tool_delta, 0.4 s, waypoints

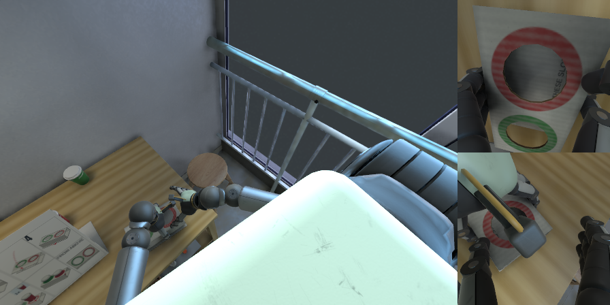R -222 763 263, -70 70 12, -1 -18 98, 126, tips 0 -76 145, 23 74 147, 0 74 147, -23 74 147. L -289 813 207, -10 99 13, 61 16 -78, 113, tips 0 67 145, 23 -64 147, 0 -64 146, -23 -68 147. Base. Camera 841, 0 82 57, 100 0 0

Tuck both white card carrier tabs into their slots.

R488498512499499499500t500501500i500500500m500500500r500500500 L499500502500500500497t500497501i500501500m500501501r500502500 B500500500
